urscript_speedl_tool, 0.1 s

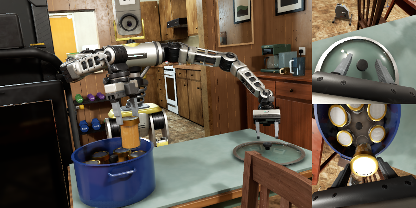R -112 213 922, 9 99 -10, 58 3 81, 70. L 436 398 1176, -25 65 -72, -94 1 34, 62. Base. Camera 492, -2 18 98, 100 9 0

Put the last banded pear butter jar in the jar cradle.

speedl(in_tool([0.003, -0.024, 0.012, 0.00, 0.00, 0.22]), a=5) # right
rq_move(129) # right
speedl(in_tool([0.000, 0.000, 0.000, 0.00, 0.00, 0.00]), a=5) # left
rq_move(112) # left
set_base([0.000, 0.000, 0.00])
